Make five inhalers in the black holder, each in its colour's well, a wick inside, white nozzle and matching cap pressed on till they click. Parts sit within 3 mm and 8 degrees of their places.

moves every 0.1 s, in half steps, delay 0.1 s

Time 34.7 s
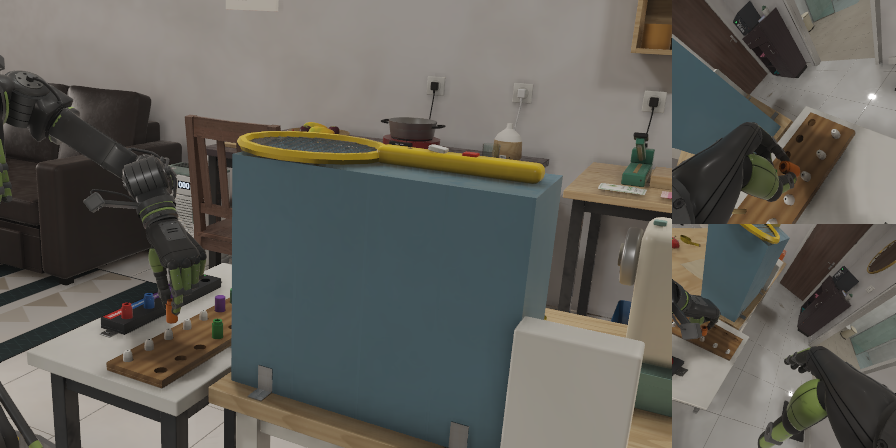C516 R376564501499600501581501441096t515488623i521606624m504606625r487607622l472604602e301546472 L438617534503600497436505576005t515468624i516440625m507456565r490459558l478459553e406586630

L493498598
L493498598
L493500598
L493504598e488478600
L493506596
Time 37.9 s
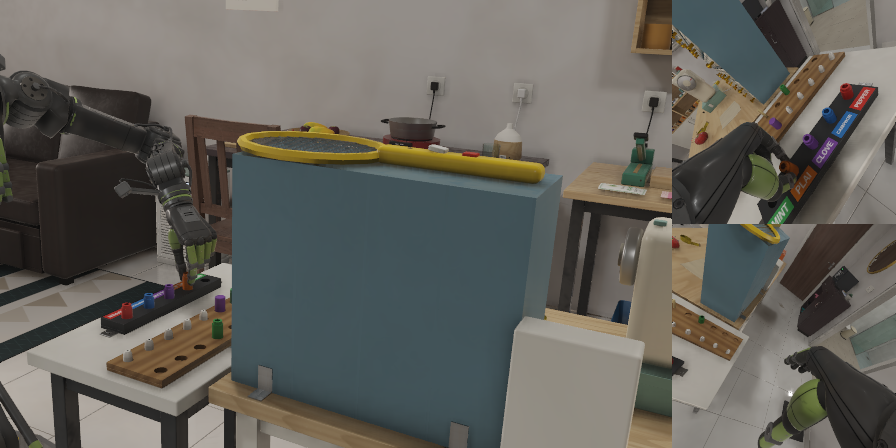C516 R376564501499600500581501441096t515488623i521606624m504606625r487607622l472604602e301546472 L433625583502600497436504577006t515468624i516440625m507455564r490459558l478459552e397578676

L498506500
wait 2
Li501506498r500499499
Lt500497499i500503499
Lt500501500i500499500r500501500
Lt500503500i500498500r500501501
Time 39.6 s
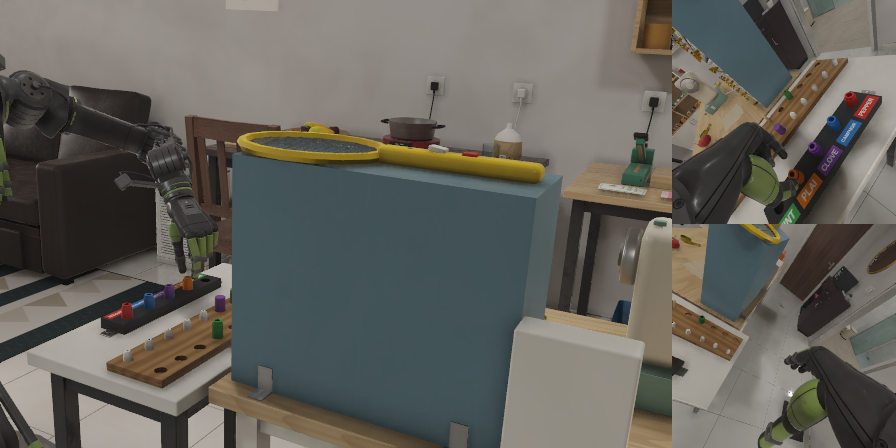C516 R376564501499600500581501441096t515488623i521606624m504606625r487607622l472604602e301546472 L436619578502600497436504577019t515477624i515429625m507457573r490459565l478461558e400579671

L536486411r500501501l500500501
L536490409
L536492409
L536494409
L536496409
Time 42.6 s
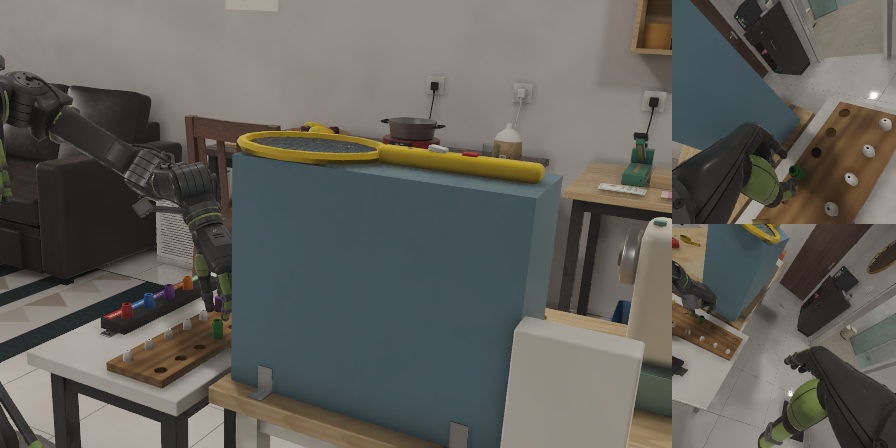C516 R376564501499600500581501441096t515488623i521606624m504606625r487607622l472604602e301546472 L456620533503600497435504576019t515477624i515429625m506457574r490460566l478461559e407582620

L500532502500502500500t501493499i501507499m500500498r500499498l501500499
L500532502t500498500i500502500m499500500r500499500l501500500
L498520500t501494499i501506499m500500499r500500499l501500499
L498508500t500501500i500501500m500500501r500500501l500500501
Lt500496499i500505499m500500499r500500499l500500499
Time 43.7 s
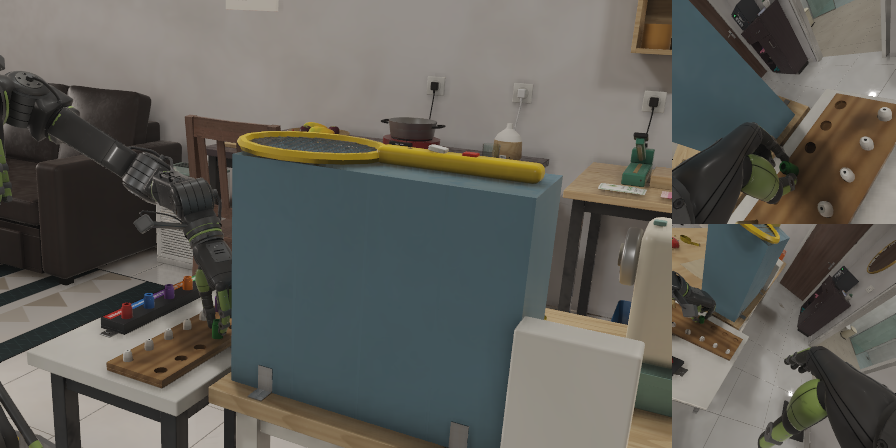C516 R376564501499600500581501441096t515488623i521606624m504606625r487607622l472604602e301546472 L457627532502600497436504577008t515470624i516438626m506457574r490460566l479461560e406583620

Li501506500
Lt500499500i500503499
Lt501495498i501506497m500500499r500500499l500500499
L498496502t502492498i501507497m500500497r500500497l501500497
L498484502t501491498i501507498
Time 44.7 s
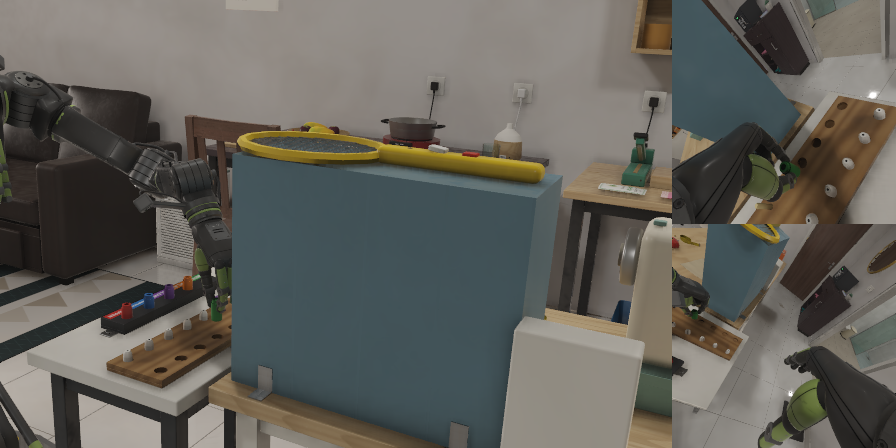C516 R376564501499600501581501441096t515488623i521606624m504606625r487607622l472604602e301546472 L454617542503600497436504577005t515468624i516440626m506456569r490460561l479461555e408582631

L475482603500500502500
L473488603
L473494603m500499498r500499499l500499498
L473500605e481478606
L473504605e474470607
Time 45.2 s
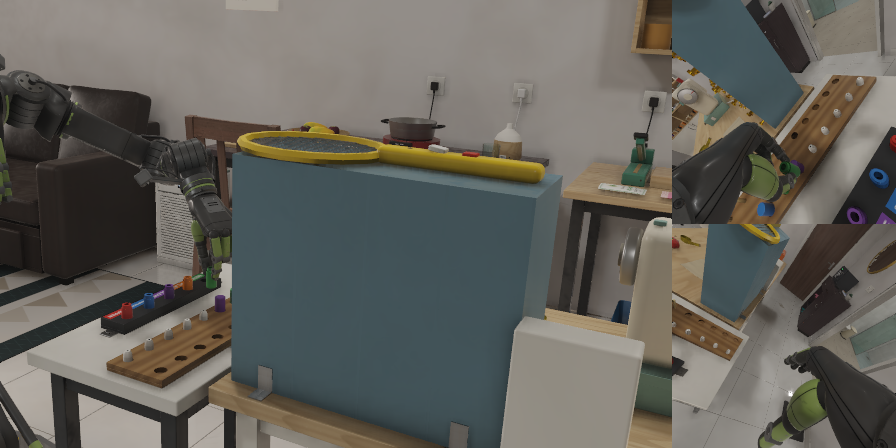C516 R376564501499600501581501441096t515488623i521606624m504606625r487607622l472604602e301546472 L447614570503600497436504577006t515468624i516440626m506455565r490459558l478459552e405580660

L476508601m500500499r500499499e469464602
L477514593
L480518582
L482522560
L488522540
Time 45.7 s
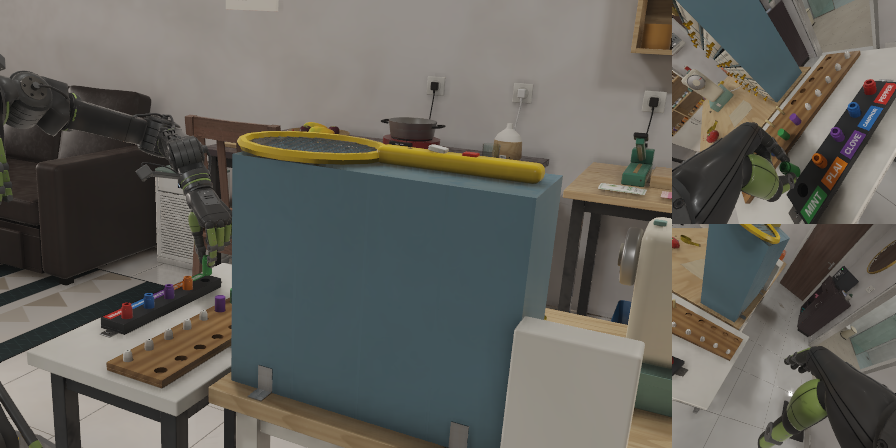C516 R376564501499600500581501441096t515488623i521606624m504606625r487607622l472604602e301546472 L441619593503600497436504577006t515468624i516440626m506455565r490458557l478459552e396570683

L492516521
L496510507
hold
L498500500
hold
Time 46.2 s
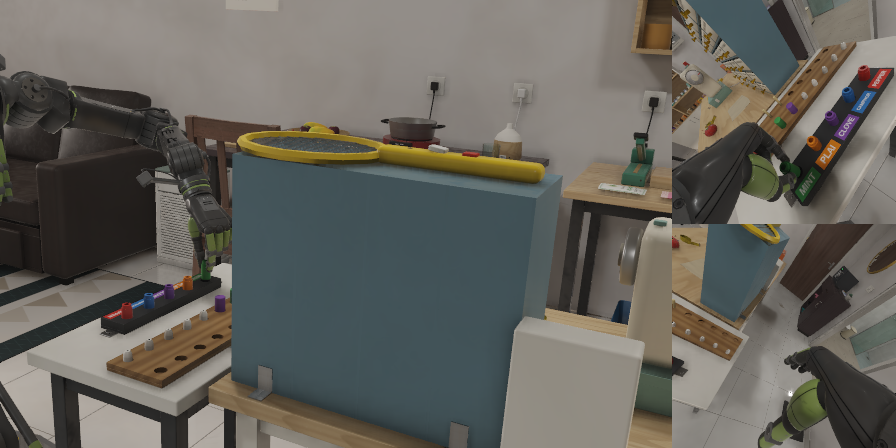C516 R376564501499600500581501441096t515488623i521606624m504606625r487607622l472604602e301546472 L440622596502600497436504577006t515468624i516440626m506455565r490458557l478459552e394568685

hold
hold
hold
hold
L498496498
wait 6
L496498501
L494500501
hold
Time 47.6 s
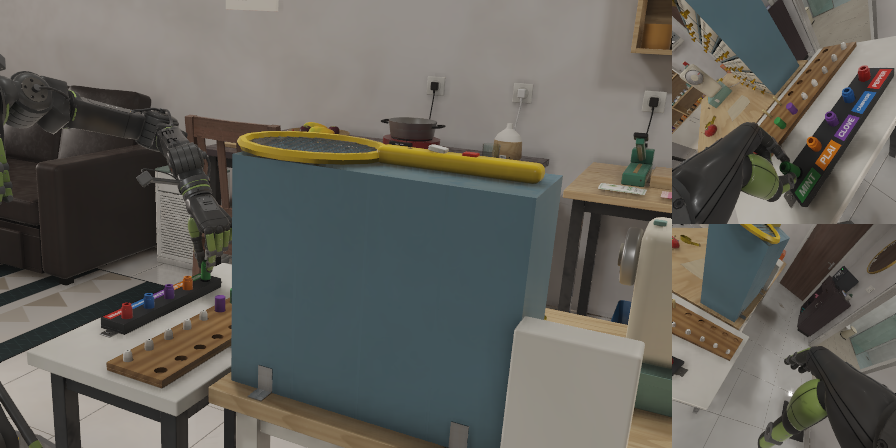C516 R376564501499600500581501441096t515488623i521606624m504606625r487607622l472604602e301546472 L440622596502600497436504577006t515468624i516440626m506455565r490458557l478459552e394568685

L498502500
L498506500
L498508500
L498508500
L498508500
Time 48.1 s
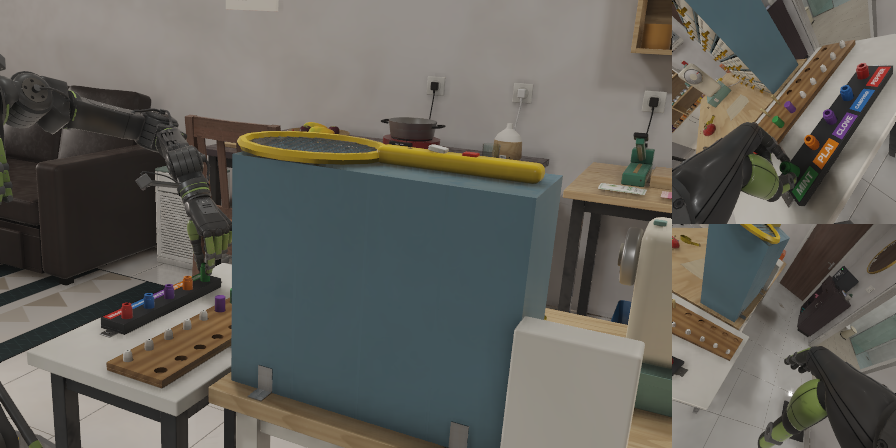C516 R376564501499600500581501441096t515488623i521606624m504606625r487607622l472604602e301546472 L440624596502600497436504577006t515468624i516440626m506455565r490458557l478459552e394569685

L496510499
L496506499
hold
hold
Lt501495499i501505499
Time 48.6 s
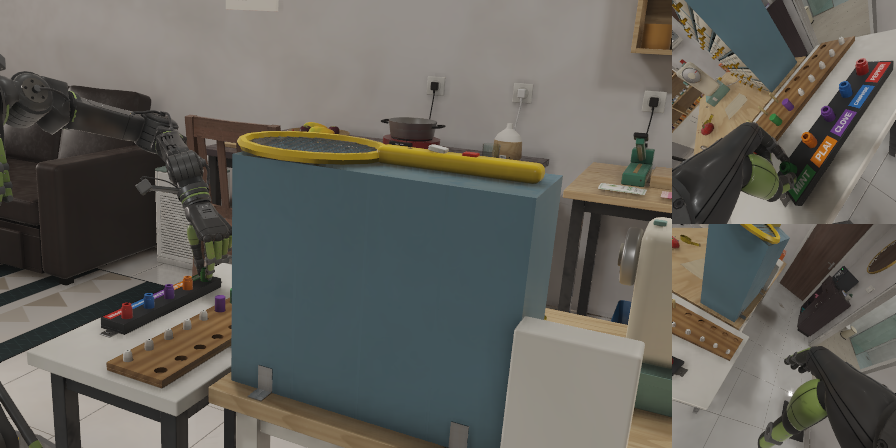C516 R376564501499600500581501441096t515488623i521606624m504606625r487607622l472604602e301546472 L440626596502600497436504577006t515468624i516440626m506455565r490458557l478459552e394570685

Lt500499500i500501500
Lt500502500i500499500
Lt500504500i499497500
Lt500505500i499495500
hold
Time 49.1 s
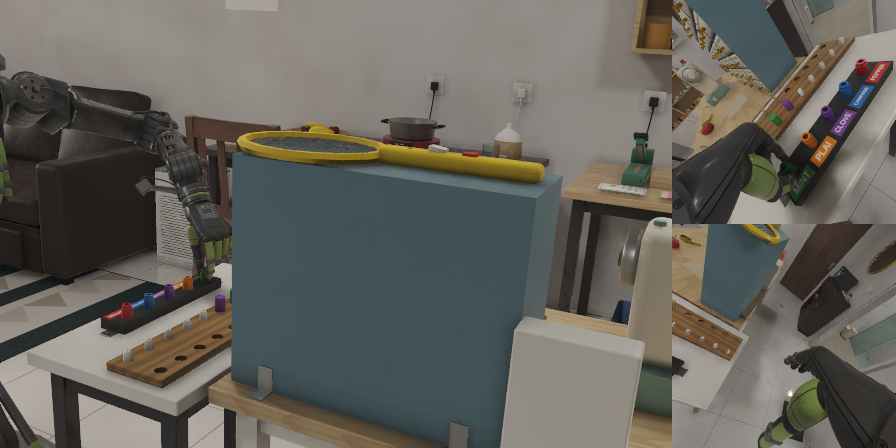C516 R376564501499600500581501441096t515488623i521606624m504606625r487607622l472604602e301546472 L440626596502600497436504577010t515471625i515438626m506455565r490458557l478459552e394570685

Lt500501500m500501503r500501503l500502502
Lm500501505r500503503l501502503
Lr500501506l501501505
Ll501500504
L498492500i500500499m500500502l500500503
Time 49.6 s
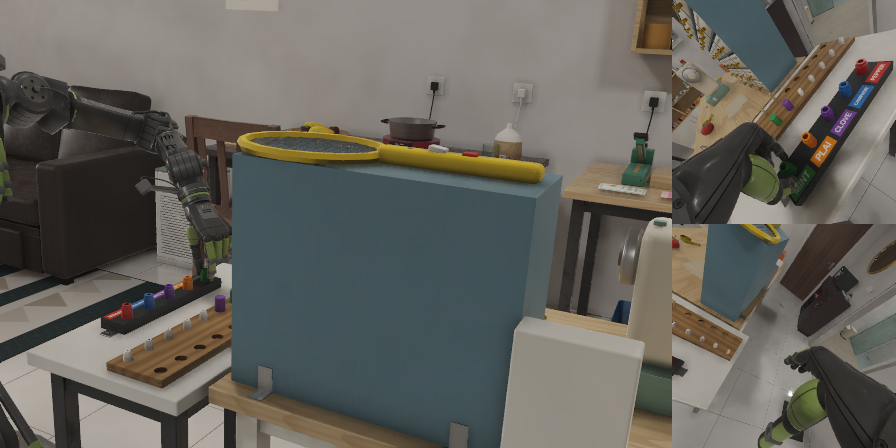C516 R376564501499600500581501441096t515488623i521606624m504606625r487607622l472604602e301546472 L440626596502600497436504577013t515473625i515434626m507457569r490460562l479461556e394570685

L498476500m500500502r500500502
L504460493m500500502r500500502l500500502
L516460471m500500502
L531466449m500500502
L540476433m500500502
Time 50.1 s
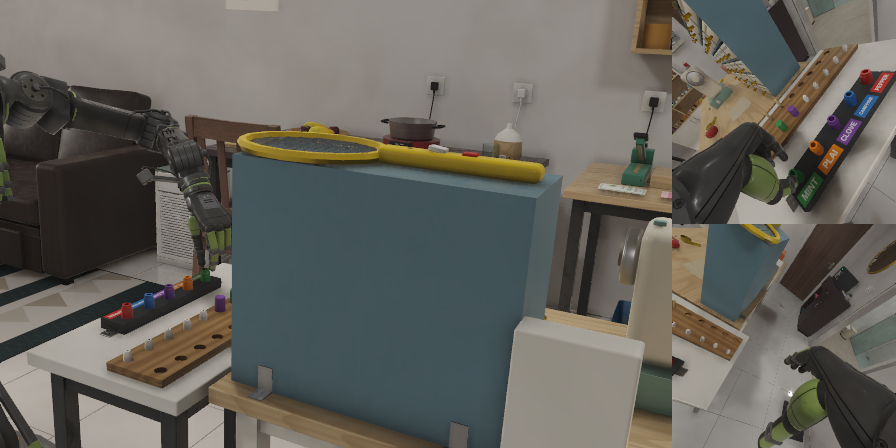C516 R376564501499600500581501441096t515488623i521606624m504606625r487607622l472604602e301546472 L443619591502600497436504577013t515473625i515434625m507457571r490460565l479461559e398573679

L544484425m500500502r500500501
L544488423
L546490424
L546492424
L544494423
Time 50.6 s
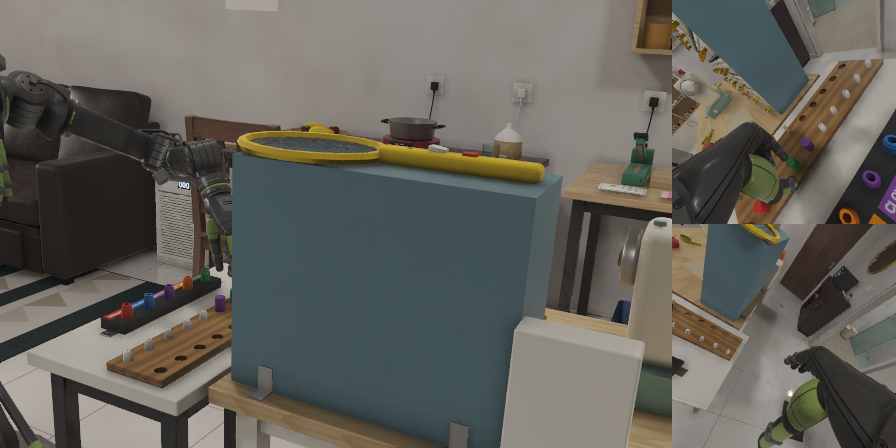C516 R376564501499600500581501441096t515488623i521606624m504606625r487607622l472604602e301546472 L456616571501600497436503577013t515473625i515433625m507457574r490460566l479461559e406580655

L540498431
L536500440
L527504455
L518506469
L509506484
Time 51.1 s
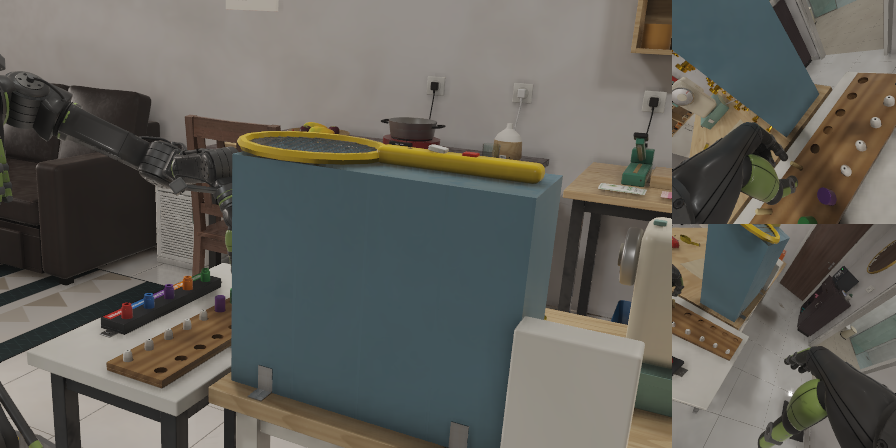C516 R376564501499600500581501441096t515488623i521606624m504606625r487607622l472604602e301546472 L466617555501600497436503577013t515473625i515433625m507457574r490460566l479461559e409580636

L503502495
hold
hold
hold
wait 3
L498498502
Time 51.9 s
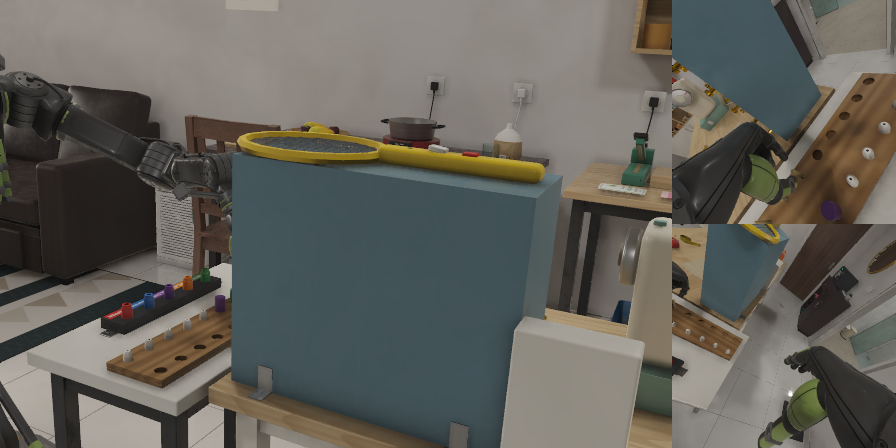C516 R376564501499600500581501441096t515488623i521606624m504606625r487607622l472604602e301546472 L467618554502600497436504577013t515473625i515433625m507457574r490460566l479461559e409580635

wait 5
L500510502t500495500i501504500
L500520502
L498520502i500504500
L498512500t500497499r500500499
L498506500t500497499i500502499m499500499r500500498l500500499
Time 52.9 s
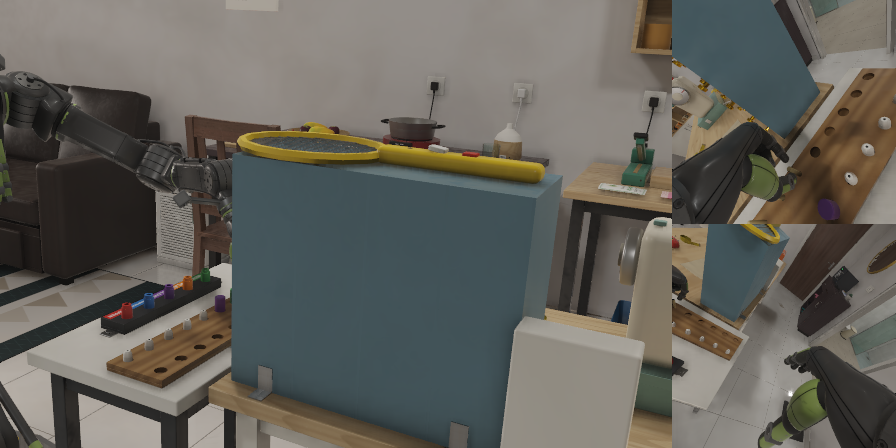C516 R376564501499600500581501441096t515488623i521606624m504606625r487607622l472604602e301546472 L468622554502600497436504577006t515468625i515437625m507457574r490460566l479461559e408582635

Li500501500m499500500r500500499l500501500
Li500501500m500500499r500500499l500500499
Lt500498501i500502501m500500501r500500501l500500501
Li500503501
Lt500497500i501504500
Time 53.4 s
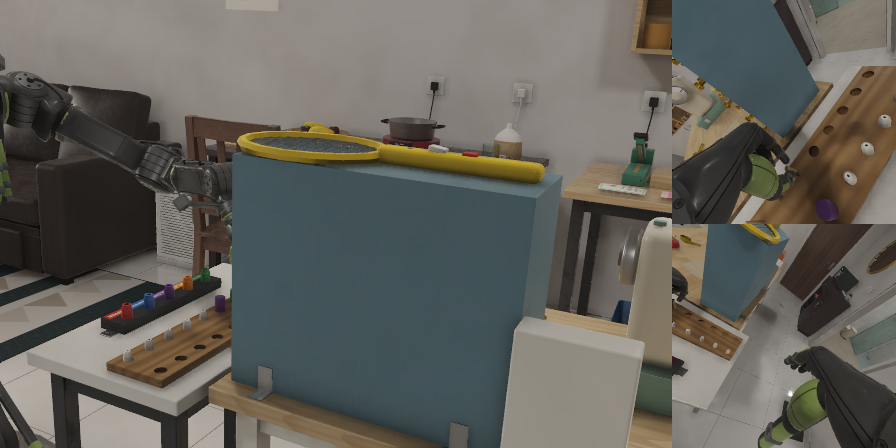C516 R376564501499600500581501441096t515488623i521606624m504606625r487607622l472604602e301546472 L468622554502600497436504577002t515465624i516440626m506457574r490460566l478461559e408582635

Lt500495500i501506500
Lt500495500i501506500
Lt500499500i500503500
Lt500498499i500503498m500500499r500500499l500500499
Lm500500498r500500498l501500498
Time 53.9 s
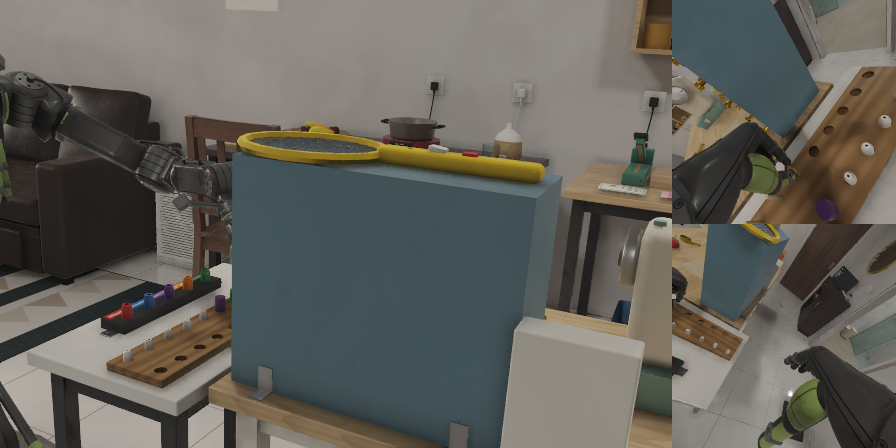C516 R376564501499600500581501441096t515488623i521606624m504606625r487607622l472604602e301546472 L468622554502600497436504577000t515464625i516444626m506457574r490460566l478461560e408582635

L500498502m500500497r500500497
Ll500500498
hold
L498494502t501496498i501503499m500500499
L498484502t501495498i501505499m500500498r499499498l500499498
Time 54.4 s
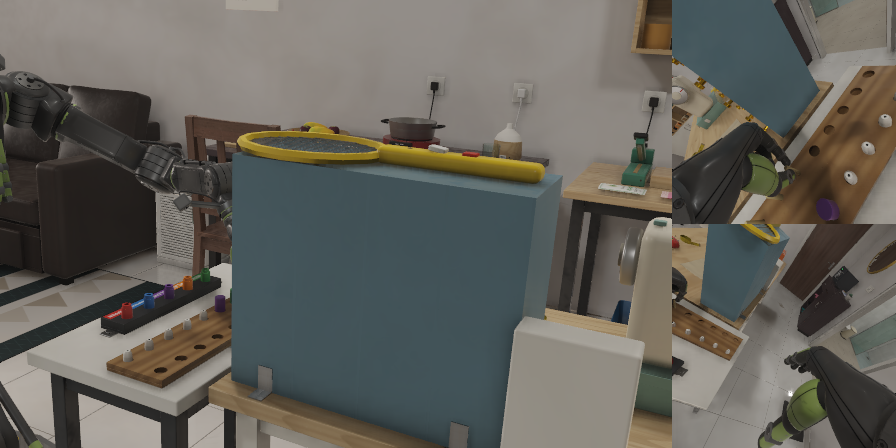C516 R376564501499600500581501441096t515488623i521606624m504606625r487607622l472604602e301546472 L468622554502600497436504577000t515463624i516443625m506457571r490460563l478461557e408582635

L494474499t501494498m500500497
L472468496m500500497r500499497l501499498
L446464493m500500497l501500498e502494519
L422468493m500499498
L408474490
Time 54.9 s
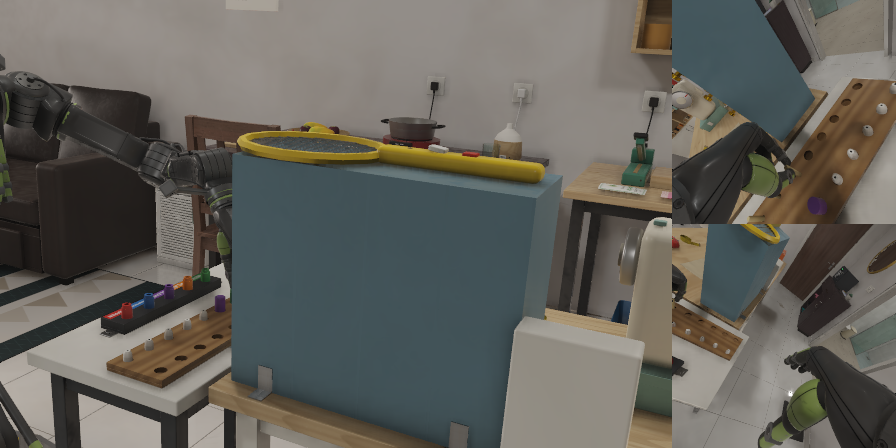C516 R376564501499600500581501441096t515488623i521606624m504606625r487607622l472604602e301546472 L457614552503600497436504577000t515462624i516444626m506456567r490459560l479460554e409581640

L402482489
L400484488
L400486488
L401488486
L407494487502498500500
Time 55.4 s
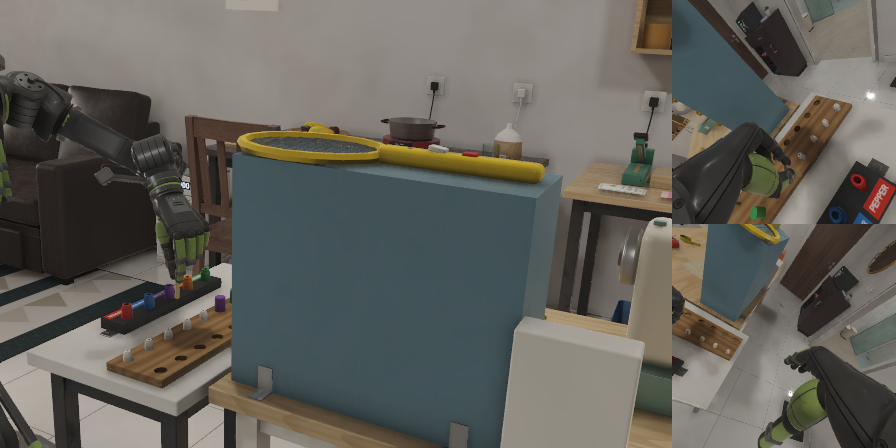C516 R376564501499600500581501441096t515488623i521606624m504606625r487607622l472604602e301546472 L430611548502600497436504577000t515462624i516444626m506456567r490459560l479460554e407585641

L418496490
L436498491
L452502494
L470504496
L486504499
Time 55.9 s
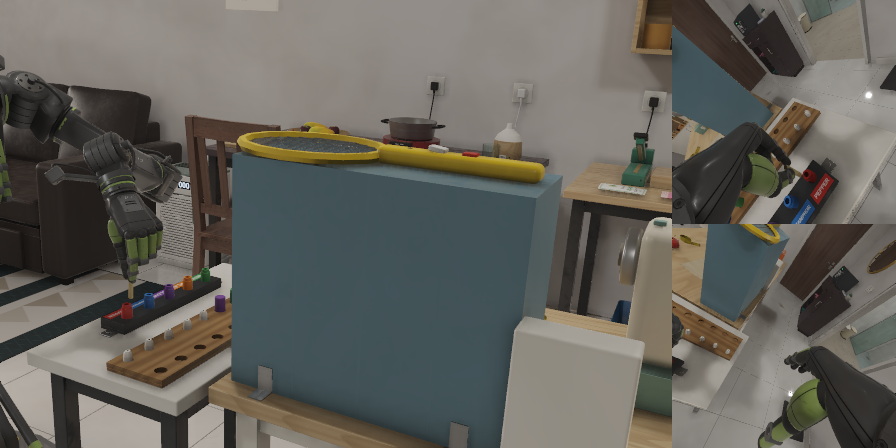C516 R376564501499600500581501441096t515488623i521606624m504606625r487607622l472604602e301546472 L415611546502600498435503576000t515462624i516444626m506456567r490459560l479460554e405588637

L496502501
hold
hold
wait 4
L498498498
L499500496
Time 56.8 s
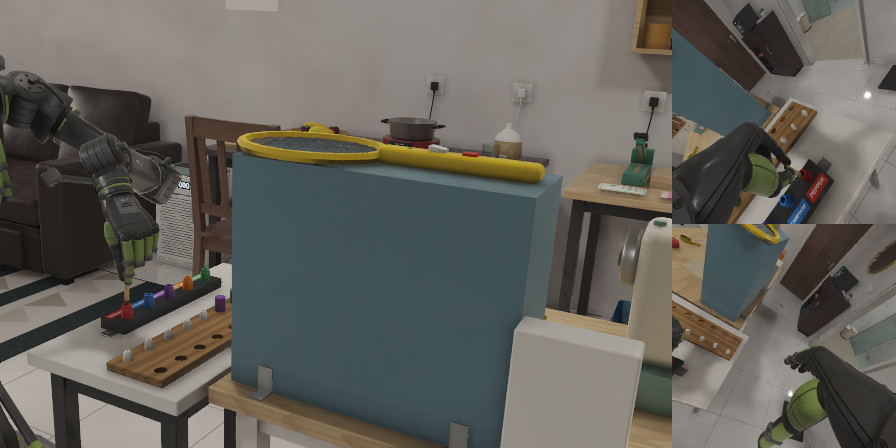C516 R376564501499600500581501441096t515488623i521606624m504606625r487607622l472604602e301546472 L414612546502600498435503576000t515462624i516444626m506456567r490459560l479460554e405588637

L499502496
L498502498
L498506500
L498508502
hold
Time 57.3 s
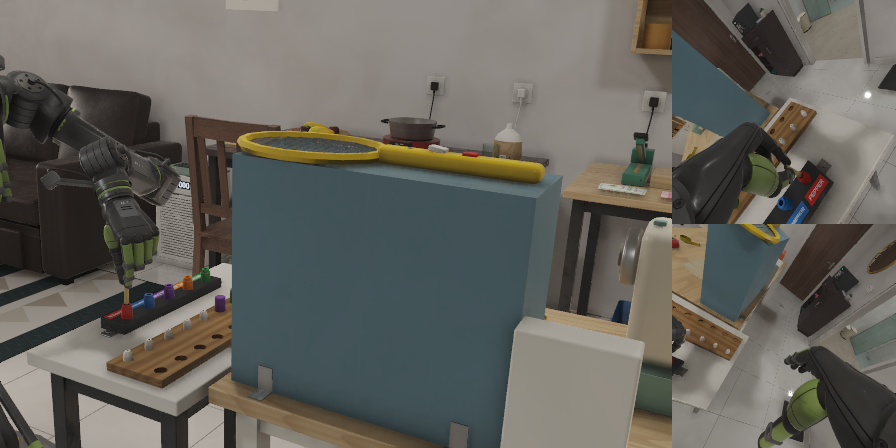C516 R376564501499600500581501441096t515488623i521606624m504606625r487607622l472604602e301546472 L414613545502600498436503576000t515462624i516444626m506456567r490459560l479460554e404589637

L498500502
hold
hold
L500502502
L500506502
L498510502
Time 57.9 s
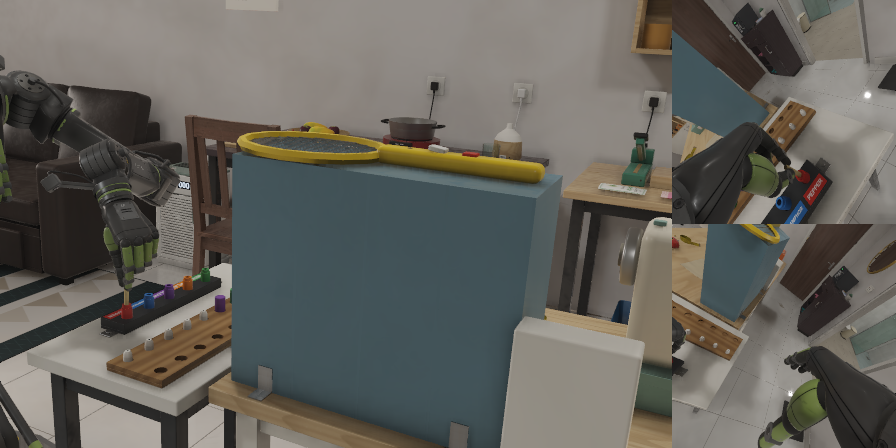C516 R376564501499600500581501441096t515488623i521606624m504606625r487607622l472604602e301546472 L414614545502600498436503576000t515462624i516444626m506456567r490459560l479460554e404590637

L498512502
L500518502
L500520502
L498520502e498502508
L498516502
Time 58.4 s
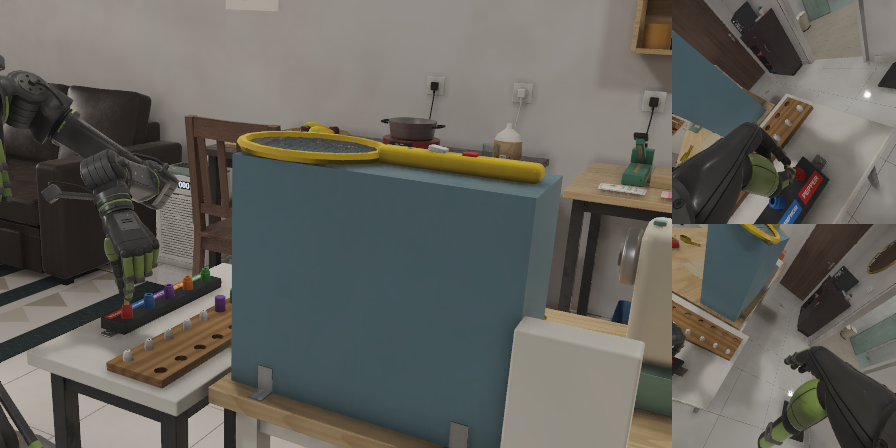C516 R376564501499600500581501441096t515488623i521606624m504606625r487607622l472604602e301546472 L414620545502600498436503576000t515462624i516444626m506456567r490459560l479460554e403591639

L500508502
hold
hold
hold
Lt500498500i500503499
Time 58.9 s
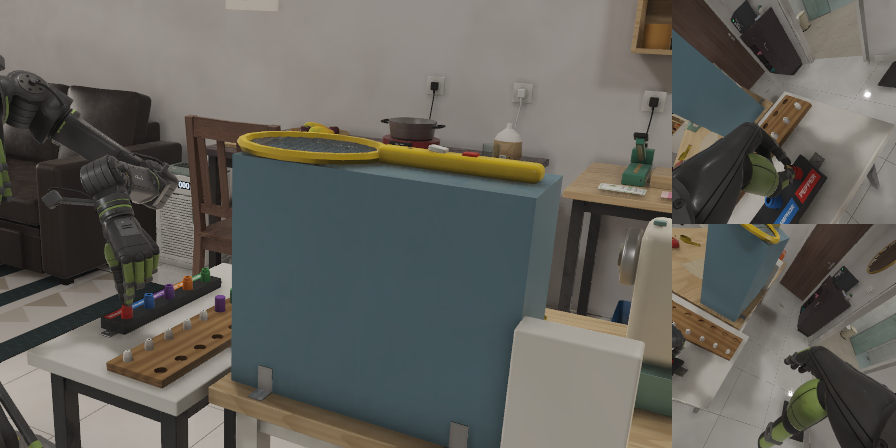C516 R376564501499600500581501441096t515488623i521606624m504606625r487607622l472604602e301546472 L414621545502600498436503576000t515462624i516444626m506456567r490459560l479460554e403591639

Lt500499500i500501500
Lt500502500i500498500
Lt500504500i500496500
hold
Lt500502500i499496500
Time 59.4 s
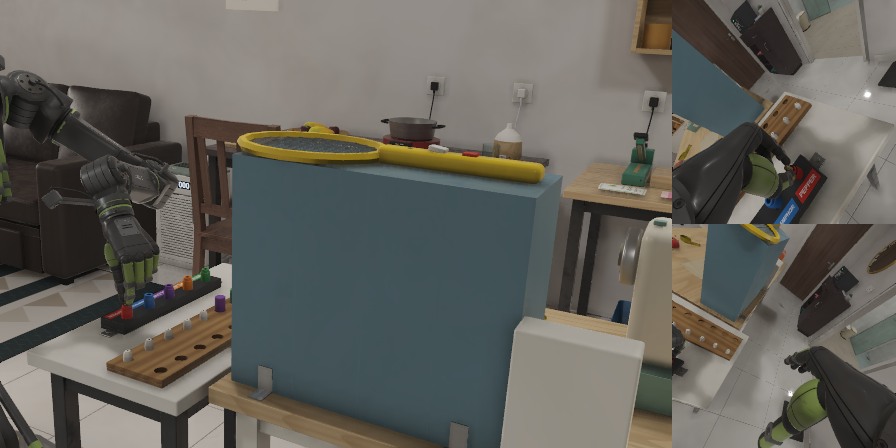C516 R376564501499600500581501441096t515488623i521606624m504606625r487607622l472604602e301546472 L414621545502600498436503576003t515466624i516441626m506456567r490459560l479460554e403591639

Lm500500502r500500502l500500502
Lt500501500r500501505
L498490502t500506500i499494500m500500502
L498478502m500500502r500501503l500500502
L513472505t500505500m500500502r500500502
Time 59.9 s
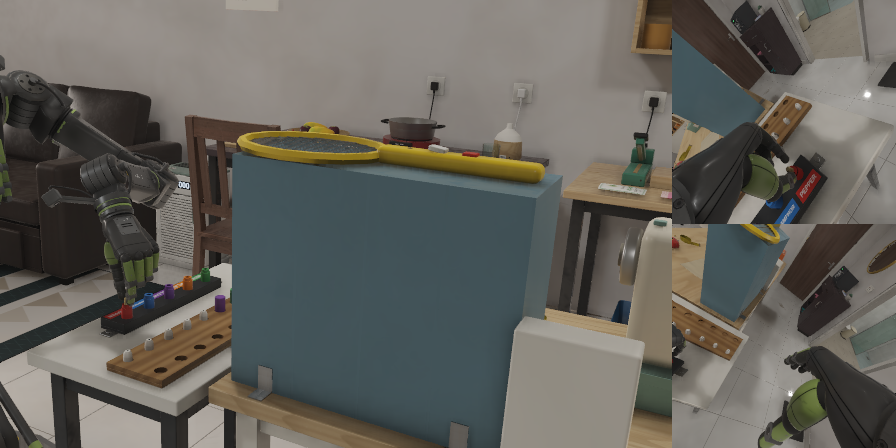C516 R376564501499600500581501441096t515488623i521606624m504606625r487607622l472604602e301546472 L414619546502600498436503576011t515471624i515435626m506456569r491460564l479460556e403591639

L536472511m500500502l500500502
L559478520m500500502l500500502
L576484526m500500502
L588490528m500500502
L590490528l500501501
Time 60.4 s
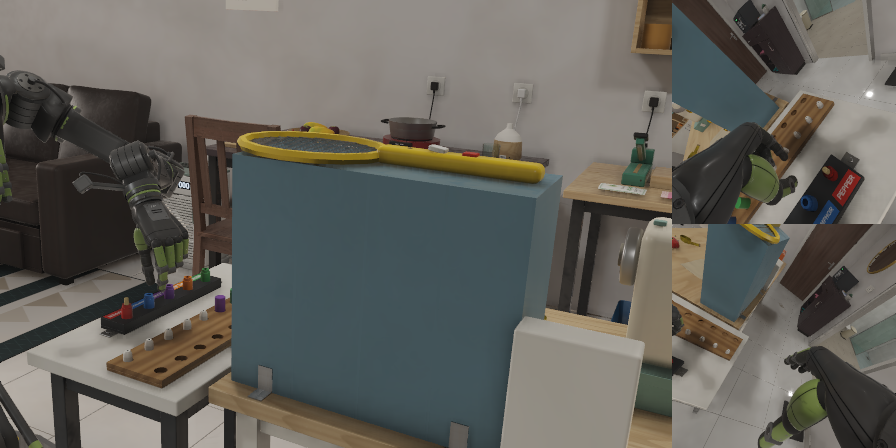C516 R376564501499600500581501441096t515488623i521606624m504606625r487607622l472604602e301546472 L432614551502600498435503576014t515473624i515433626m506456572r491460566l478460559e406585644

L588494528498502500500m500500502
L590496530
L588498528500500500500m500501501
L588500528
L584502527
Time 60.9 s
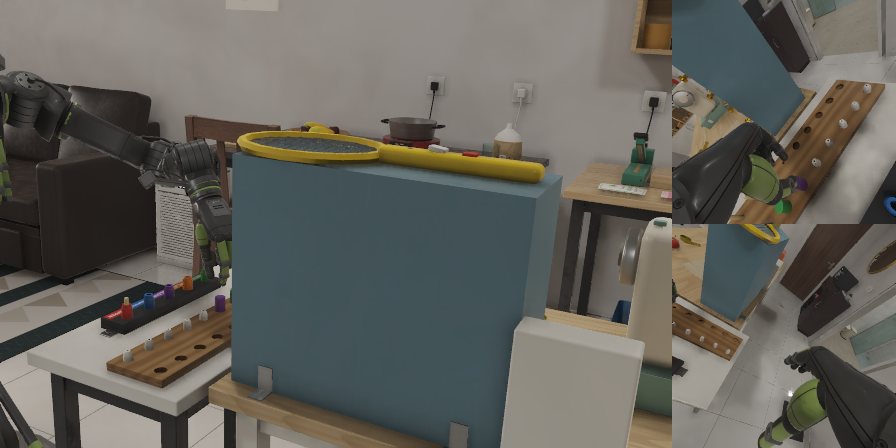C516 R376564501499600500581501441096t515488623i521606624m504606625r487607622l472604602e301546472 L457614559501600497436503577013t515473624i515433626m507456574r491460566l478461559e408580646

L579504524
L564508519
L546508515
L527508509
L513506505
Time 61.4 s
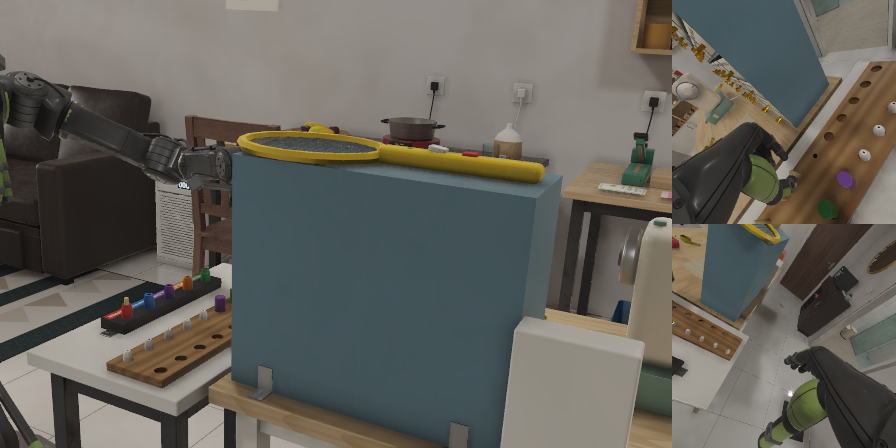C516 R376564501499600500581501441096t515488623i521606624m504606625r487607622l472604602e301546472 L473617564502600497436503577013t515473624i515433626m507457574r491460566l478461559e410578642

L504504501
hold
hold
hold
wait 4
L496510501t500495500i500506500
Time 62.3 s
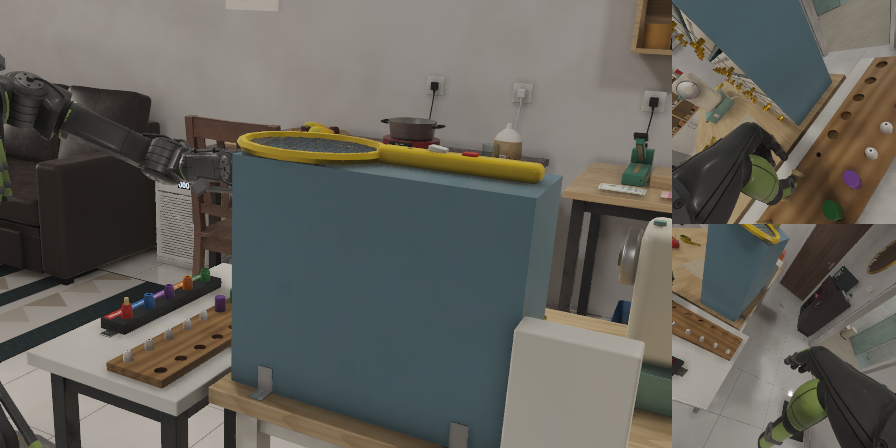C516 R376564501499600500581501441096t515488623i521606624m504606625r487607622l472604602e301546472 L473618564502600497436503576013t515473624i515433626m507457574r491460566l478461559e410579642

L495522503
L496522501t500498500i500503500
L496514499t500497500i500504499m500500499r499500499l501500499
Lt500499500i500501500m499500500r499500501l501500500
Li500501500
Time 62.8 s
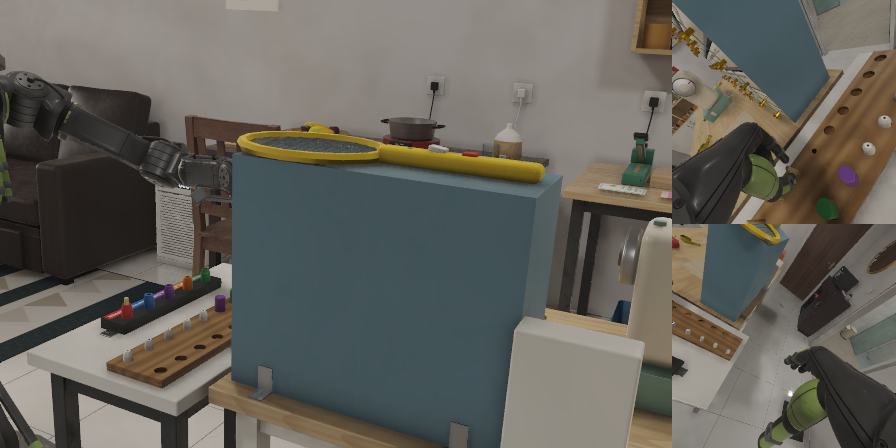C516 R376564501499600500581501441096t515488623i521606624m504606625r487607622l472604602e301546472 L473622565502600497436503576006t515468624i515439625m507457574r490460565l479461559e409581642

Lt500496500i501505500m500500501r500500501
Li501506500
Lt500495500i501506500
Lt500495500i501506500
Lt500499499i500503499
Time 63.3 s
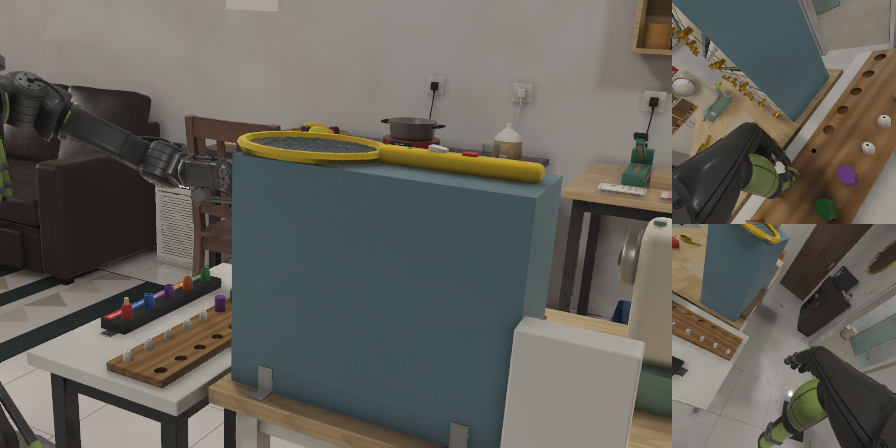C516 R376564501499600500581501441096t515488623i521606624m504606625r487607622l472604602e301546472 L473622565502600497436503576000t515464625i516444626m506457574r490460566l479461559e409581642

Lt500498499i500504498m500500498r500500498l500500499
Ll500500498
Li500502499m500500497r500500497
L498498502l500500498
hold
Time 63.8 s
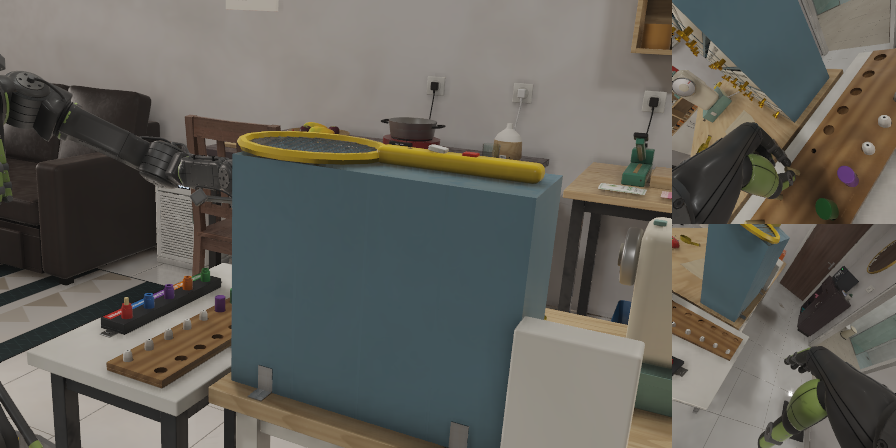C516 R376564501499600500581501441096t515488623i521606624m504606625r487607622l472604602e301546472 L473622565502600497436503576000t515465624i516445625m506457572r490460564l479461558e409581642

hold
L498484500t501495499i501504499m500500499r500499499
L496470499t501494498i501505498m500500498r500499498l501499499
L478458498m500500497l501499498e505484513
L456454497i501506498m500500497r500499498
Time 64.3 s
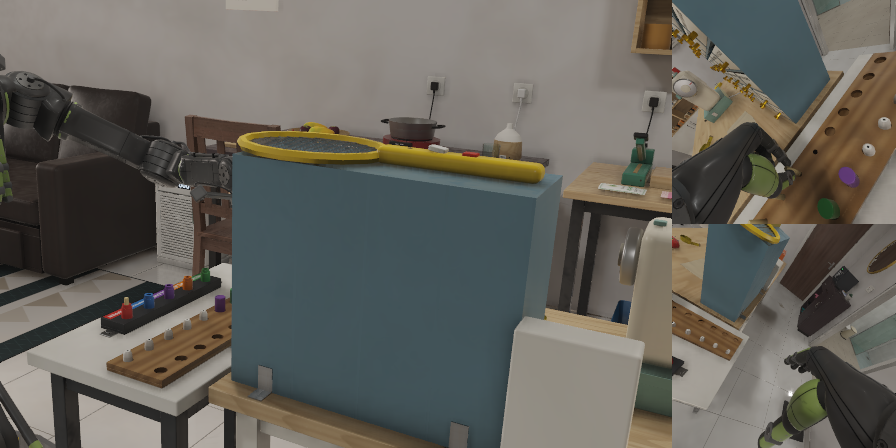C516 R376564501499600500581501441096t515488623i521606624m504606625r487607622l472604602e301546472 L472618564502600497436504576000t515464624i516445625m506457570r490459562l479460556e409579643

L429458496r500499498l500499498
L409466494m500499498
L402478493
L400484490
L398492490
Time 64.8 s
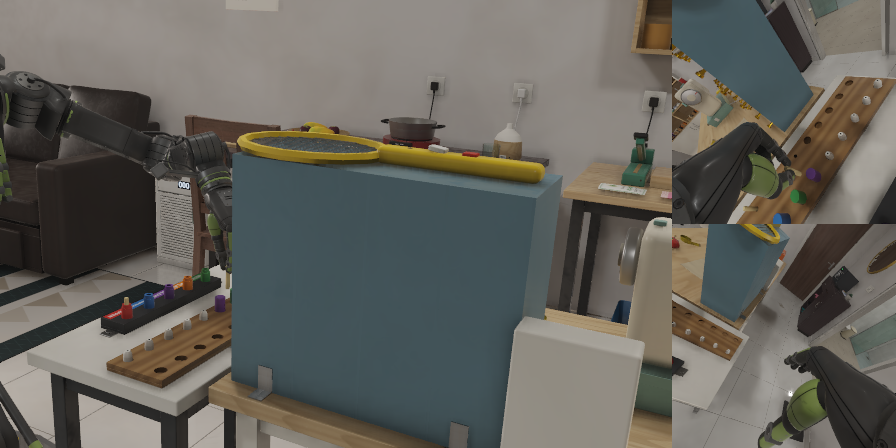C516 R376564501499600500581501441096t515488623i521606624m504606625r487607622l472604602e301546472 L451610562503600497436504577000t515464624i517445625m507456567r490458560l479459554e408579651

L400496490
L404500491500500500500
L416502491
L434504493
L452506494
